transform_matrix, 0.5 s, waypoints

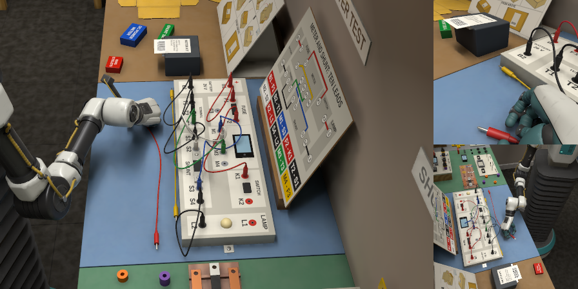R 496 -303 4, 35 39 -85, 77 -63 3, 8, tips 17 30 107, 18 63 108, 6 44 74, -10 40 66, -22 39 59. Base. Camera -686 -818 1131, 70 17 -69, 26 -96 3
matrix: 0.526 0.774 0.354 0.496 0.667 -0.633 0.393 -0.303 0.528 0.029 -0.849 0.004; gripper: 0.008; thumb: 0.017 0.030 0.107; index: 0.018 0.063 0.108; middle: 0.006 0.044 0.074; ring: -0.010 0.040 0.066; little: -0.022 0.039 0.059
base: 0.000 0.000 0.000

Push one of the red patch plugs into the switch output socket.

matrix: 0.525 0.775 0.350 0.496 0.667 -0.631 0.397 -0.302 0.529 0.025 -0.848 -0.005; thumb: 0.017 0.031 0.106; index: 0.017 0.064 0.108; middle: 0.007 0.044 0.074; ring: -0.010 0.040 0.065; little: -0.021 0.039 0.059
